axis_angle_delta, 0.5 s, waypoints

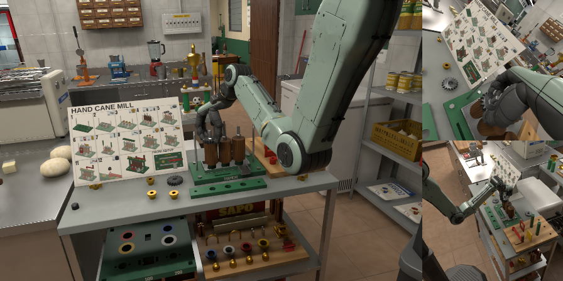R 614 -119 126, 0 1 -100, 100 2 0, 48, tips 19 22 148, 31 89 150, 8 90 150, -13 52 67. Camera -122 492 515, 71 -59 -39, -66 -75 -5

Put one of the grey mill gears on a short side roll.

position: 0.0 0.0 0.0; gripper: 5.4; thumb: 0.0 -0.4 0.0; index: 0.0 0.5 0.0; middle: 0.0 0.5 0.0; ring: 0.0 0.0 0.0
